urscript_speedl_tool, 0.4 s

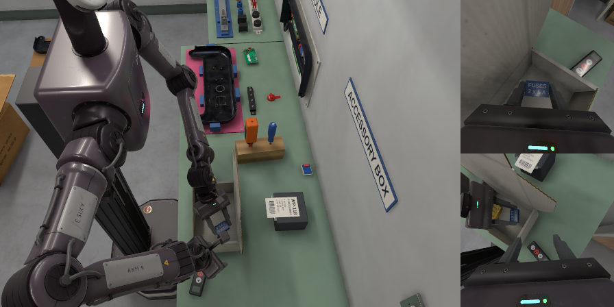R -40 1009 321, 28 90 33, 63 9 -77, 66. L -28 1117 455, 32 82 -47, -83 0 -56, 49. Base. Camera 1189, 0 83 56, 100 0 0

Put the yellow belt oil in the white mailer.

speedl(in_tool([-0.003, 0.013, -0.014, 0.02, 0.02, -0.04]), a=5) # right
rq_move(102) # right
speedl(in_tool([-0.041, 0.007, 0.104, -0.01, 0.01, 0.00]), a=5) # left
rq_move(151) # left
set_base([0.000, 0.000, 0.000])
